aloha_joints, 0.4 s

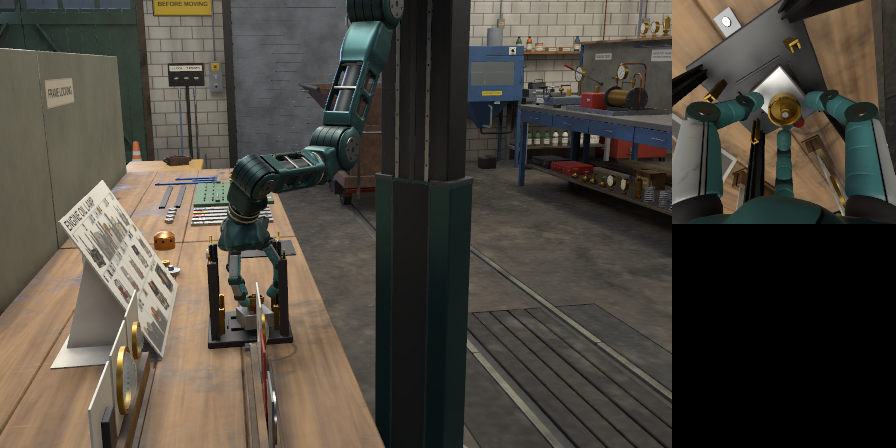R joints -8 23 69 -33 -104 -80, 486 18 82, -5 11 -99, 13 99 10, 52, tips 0 -34 152, 30 17 153, -30 17 153. Torso joints 826. Base. Camera 1306 969 517, -73 -65 -23, -66 75 -1
[-0.143, 0.410, 1.206, -0.570, -1.811, -1.404, 0.35, 0.000, -0.034, 0.152, 0.030, 0.017, 0.153, -0.030, 0.017, 0.153, 0.826, 0.000, 0.000, 0.000]

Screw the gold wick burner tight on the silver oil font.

[-0.144, 0.410, 1.183, -0.567, -1.791, -1.389, 0.35, 0.000, -0.034, 0.152, 0.030, 0.017, 0.153, -0.030, 0.018, 0.152, 0.826, 0.000, 0.000, 0.000]
